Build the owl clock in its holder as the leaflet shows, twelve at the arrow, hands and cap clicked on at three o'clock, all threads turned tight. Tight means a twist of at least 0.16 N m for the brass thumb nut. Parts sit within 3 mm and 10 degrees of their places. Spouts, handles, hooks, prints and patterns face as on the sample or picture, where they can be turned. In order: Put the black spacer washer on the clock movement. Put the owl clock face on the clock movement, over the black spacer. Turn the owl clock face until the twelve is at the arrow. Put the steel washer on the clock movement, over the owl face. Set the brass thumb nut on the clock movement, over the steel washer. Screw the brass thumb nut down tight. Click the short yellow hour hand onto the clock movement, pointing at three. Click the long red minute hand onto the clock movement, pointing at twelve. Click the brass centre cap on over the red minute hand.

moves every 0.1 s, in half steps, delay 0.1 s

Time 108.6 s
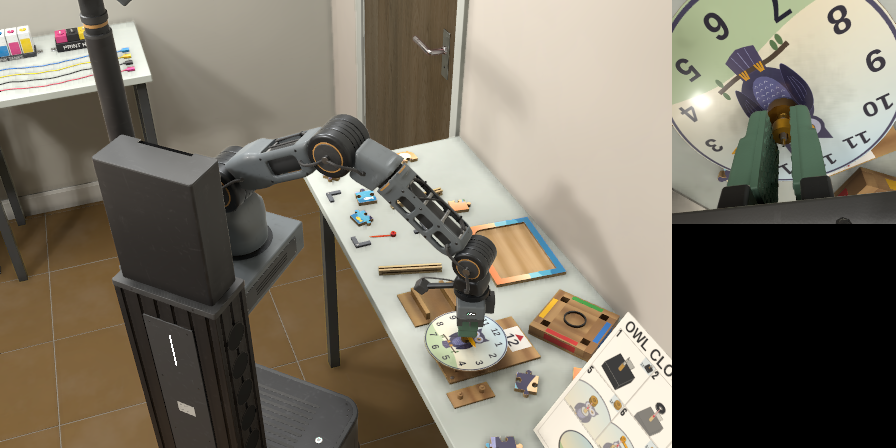C537 R558793548499600501508500600013e494697580

R498510501
hold
hold
R500502500501500502515
R500500500
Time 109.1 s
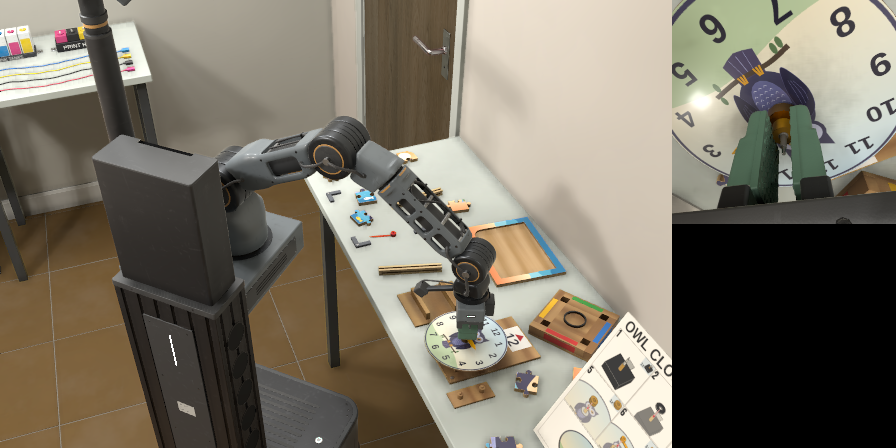C537 R558794548499600500508500600013e494698579

R500500500500500500500
R498496501
R498476501
R498452505
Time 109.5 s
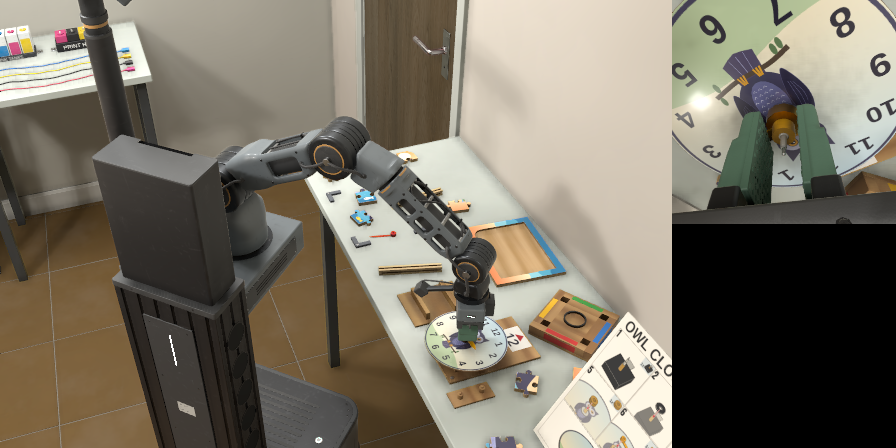C537 R558794548499600501508500600025e494698579

R492434523497500495500
R483432545494500489500
R473446569492500481500
R466466586492500477500
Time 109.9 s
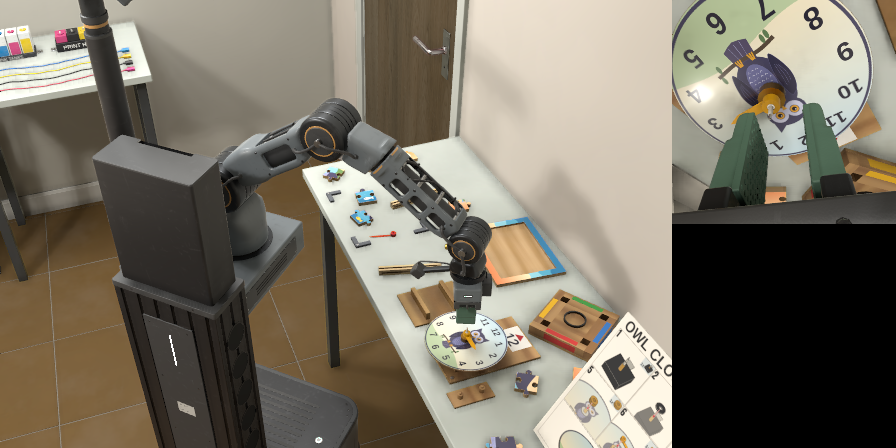C537 R556782552503600498508501600028e489688584

R463480597493498474500
R461486602494498476500
R458490604497496481500
R456492605501494484500
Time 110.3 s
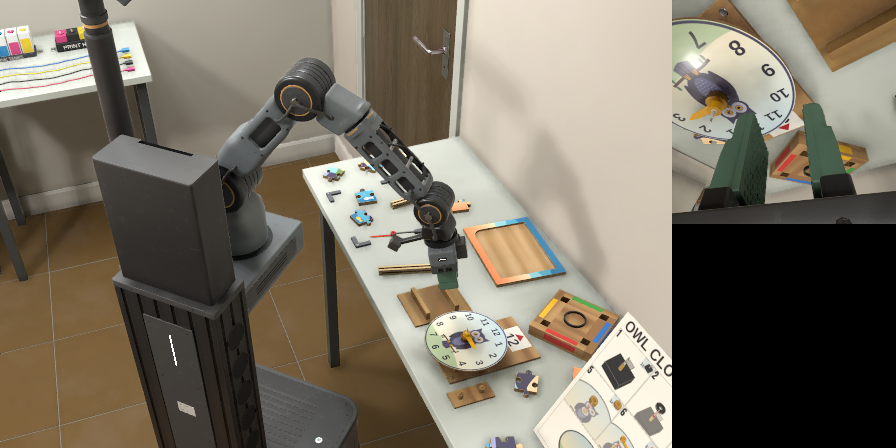C537 R549777572521598493508506600028e477673596

R455494608503492489500
R455498608505492497500
R454502606506490503500
R454504606506488508500
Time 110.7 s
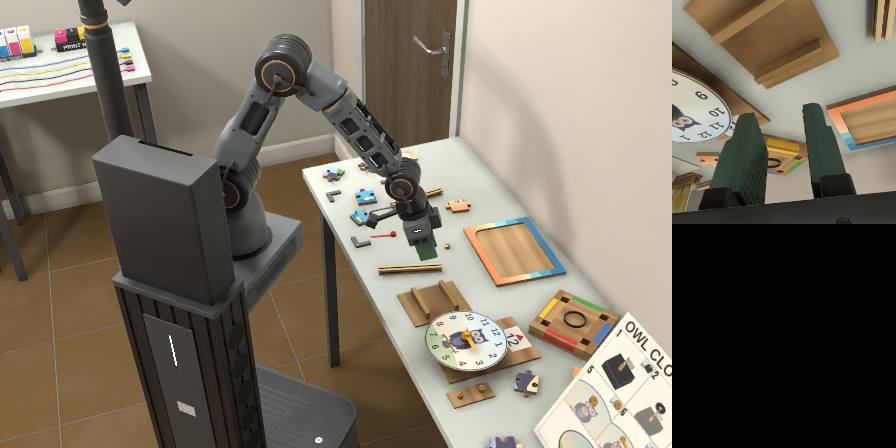C537 R538775597529596496503504600028e466665607

R451508608506486515500
R451512608503484519500
R452516607502484521500
R451520605501482524500
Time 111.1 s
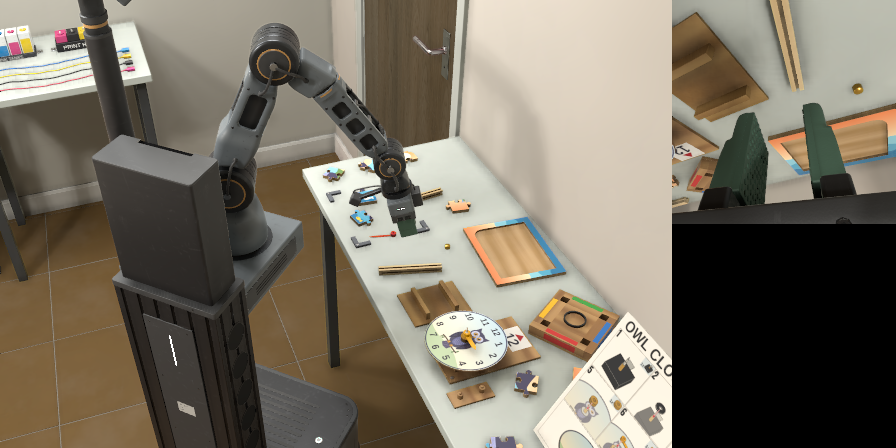C537 R529777616521598500494501600028e463664612

R453530600500482525500
R457542590496484522500
R466562572496486518500
R475576552499490514500
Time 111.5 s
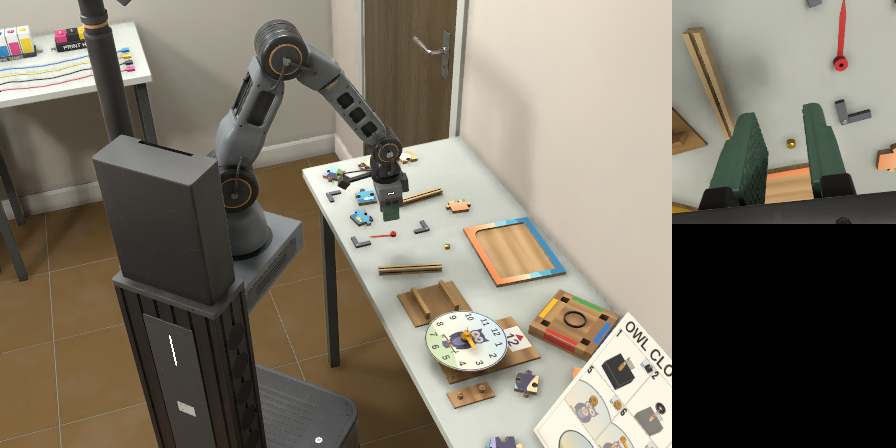C537 R520783637506600501482500598028e467666621

R487570527
R497554511499498503500
R499530503
hold
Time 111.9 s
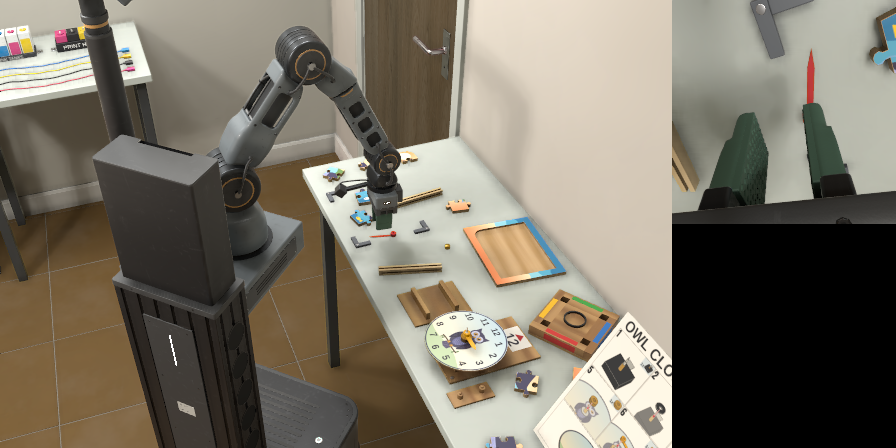C537 R516797644499600499478501597028e478674628

hold
hold
hold
R508506511500508500500
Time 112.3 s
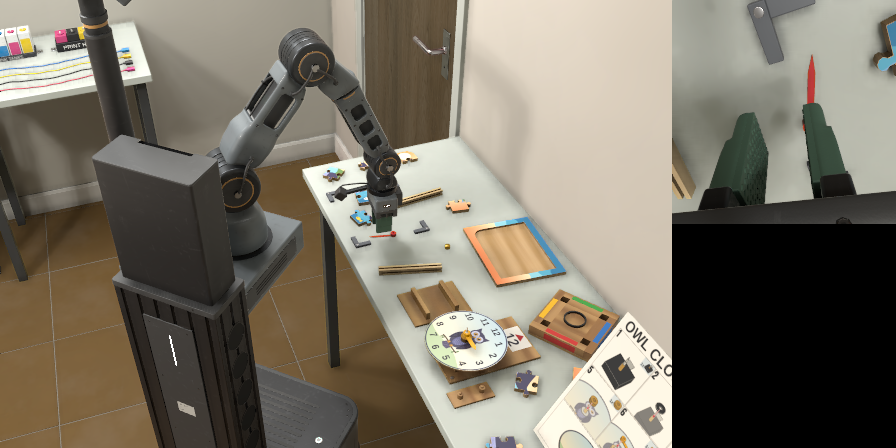C537 R516798644499600499478501597028e478674628

R516512526500514500500
R519514531501518502500
R514512527500516500500
R507508514500510500500
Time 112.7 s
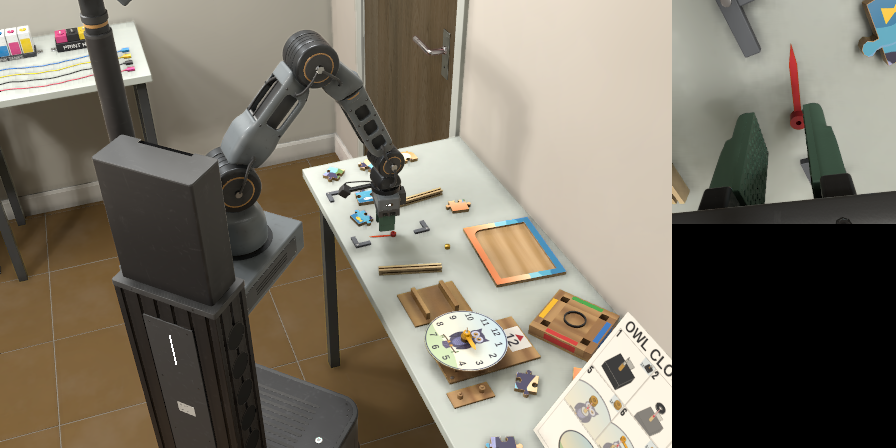C537 R519800648499600499486500599028e480677631

hold
hold
hold
hold
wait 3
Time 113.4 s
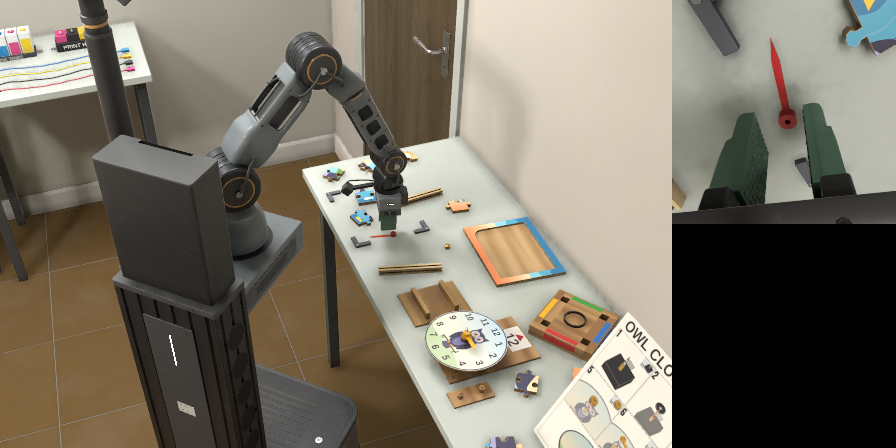C537 R520801650499600499490501600028e481678632

hold
R512514501
R523528501
R522538502
R512536501
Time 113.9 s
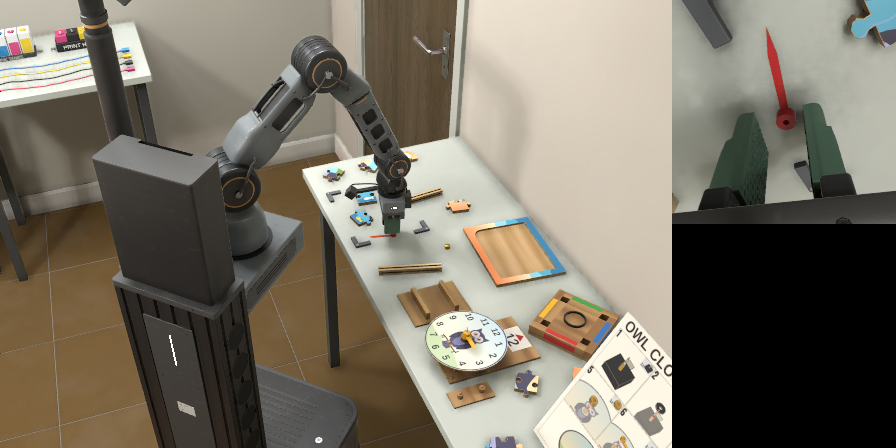C537 R523805650499600499490501600028e484680633

R503526501
R500514500
hold
hold
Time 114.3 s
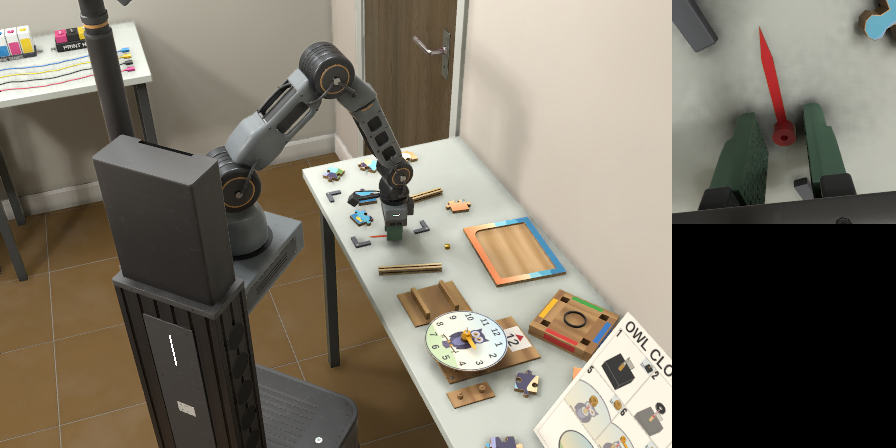C537 R524809650499600499490500600028e487685634

R500500500500502500473
hold
hold
hold
hold
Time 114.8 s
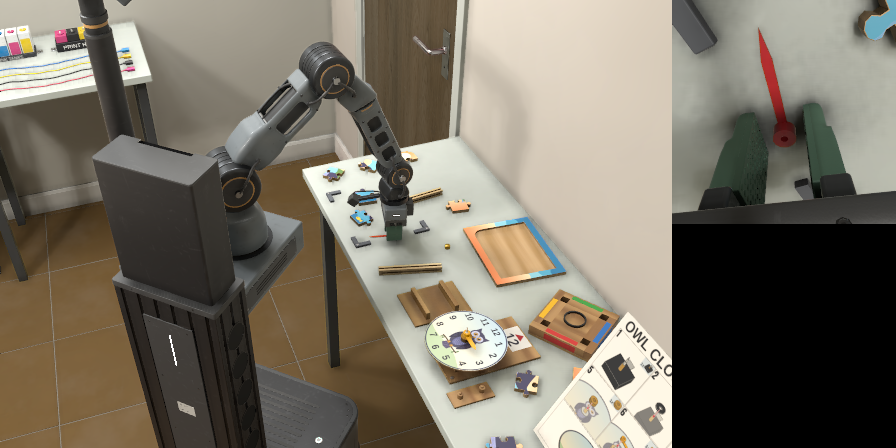C537 R524809650499600499491500600023e487685634

hold
hold
hold
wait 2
R500478500
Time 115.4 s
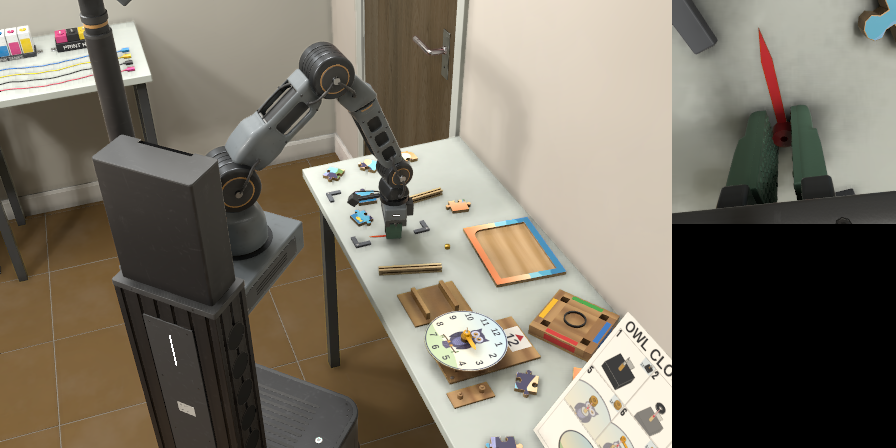C537 R524809650499600499491501600013e487685634

R501452497
R502422492501506497500
R507406483503516496500
R514402466503530494500
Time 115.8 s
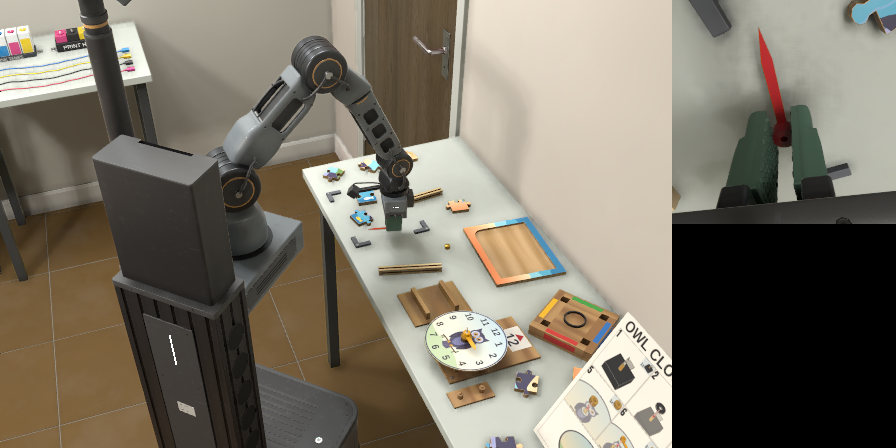C537 R524800649500600500493500600013e482679631

R521408450504544491500
R526430434507558487500
R529452426508566485500
R530472421509570484500
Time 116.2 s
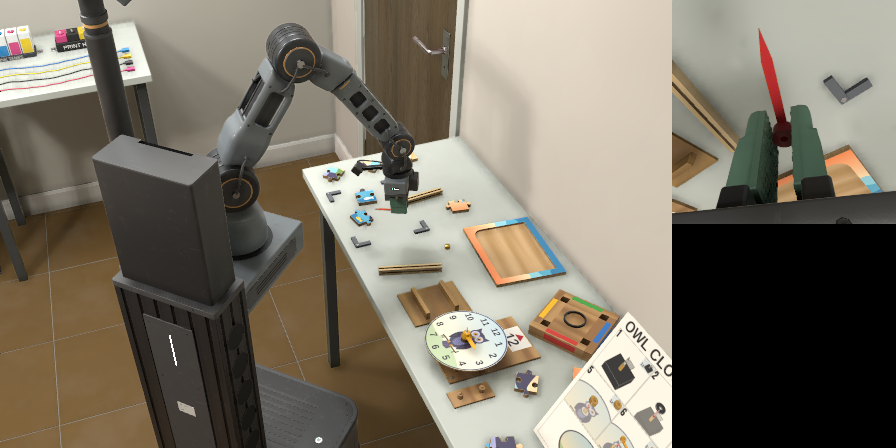C537 R528781638508600503529495596013e469667620

R532482420509570484500
R531488418510570485500
R531490418510570485500
R530492416510570488500
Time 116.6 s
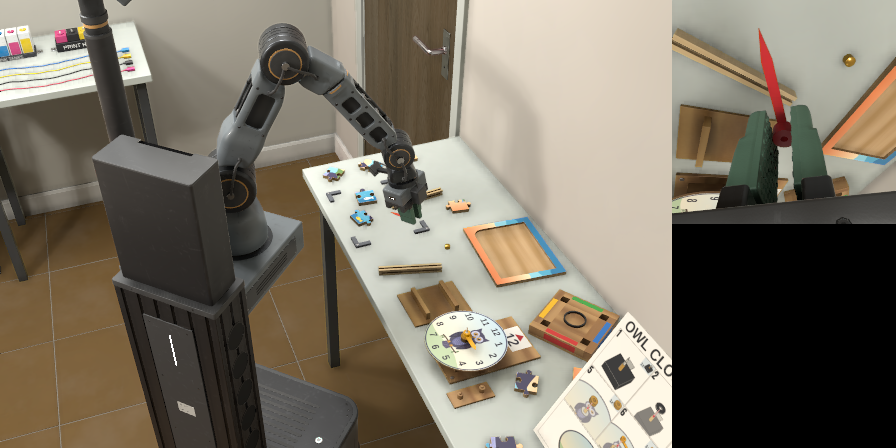C537 R534777623520598503566485573013e467666614

R529494414510570490500
R531496413513570491500
R530498412514572493500
R529500410513572495500
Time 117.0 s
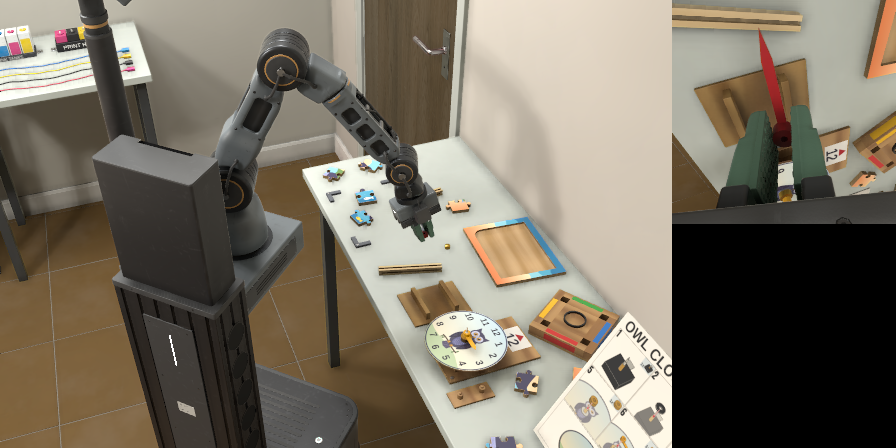C537 R540776605528596499592474530013e468666609

R529504410513570500500
R529510410514570504500
R529514410515570508500
R526516409515570512500
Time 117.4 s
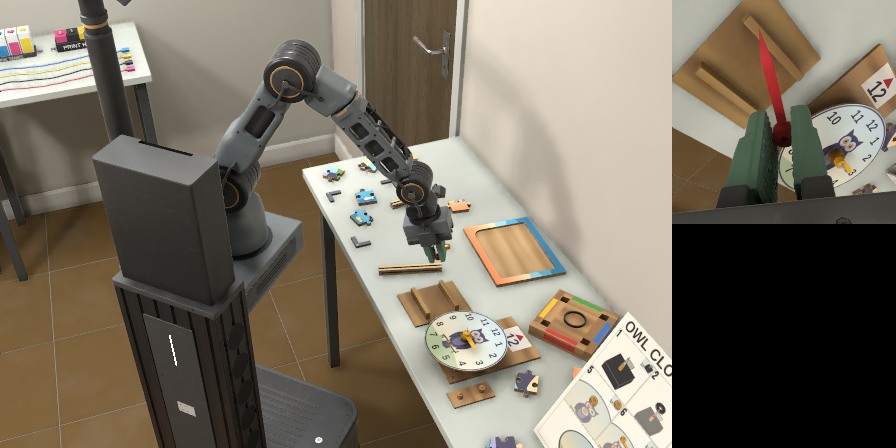C537 R546777586526596494594473478013e473669602

R526518409514570513500
R527520411513568516500
R527522411513568516500
R525522414513564516500
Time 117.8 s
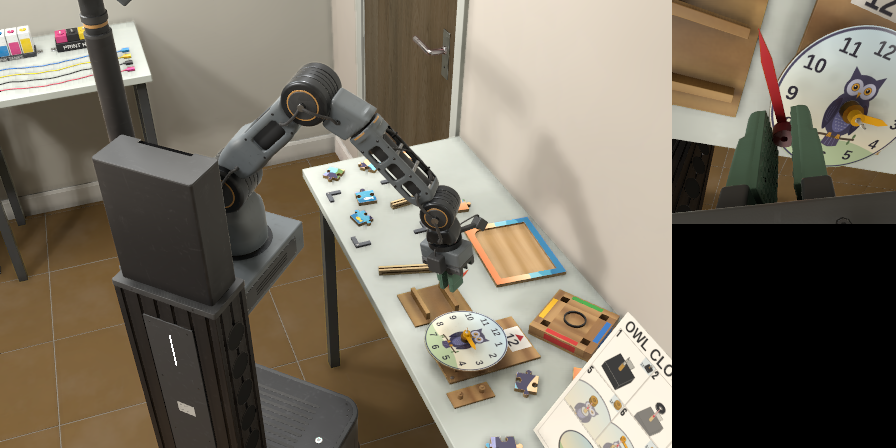C537 R552780567514599494572486432013e483678592

R522520423510558515500
R517516439507548512500
R514514454505536509500
R507508476502520504500
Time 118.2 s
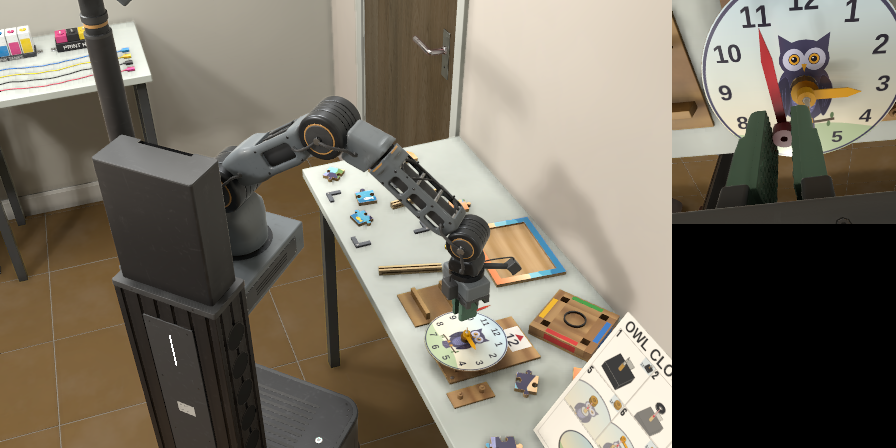C537 R556785551501600499538499408013e491690583

R502502492
hold
hold
hold
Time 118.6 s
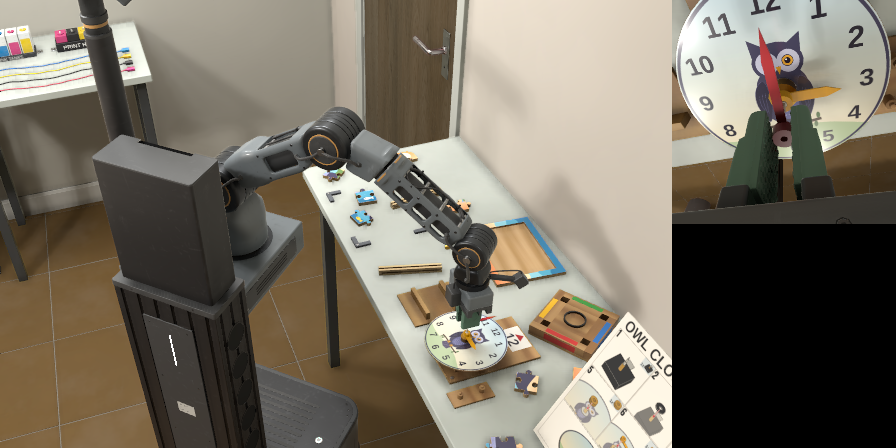C537 R557786548499600500530500405013e492694581

hold
hold
R503500501
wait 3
R500514500
